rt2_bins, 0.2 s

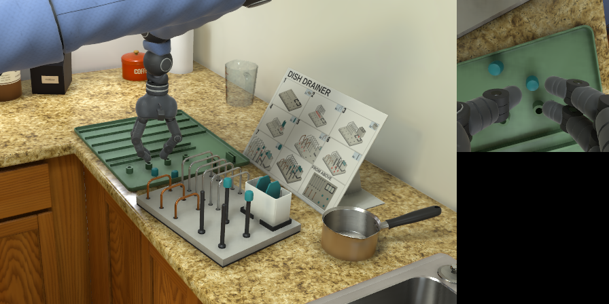R 698 -109 75, -3 2 -100, -73 68 3, 24, tips 0 -24 176, 15 22 178, -15 22 178. Base. Camera -488 -1189 839, 74 52 -43, 59 -81 4

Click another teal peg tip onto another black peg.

0 129 130 118 128 128 128 215 128 128 128 128 128 128 128 128 128 128 128 128
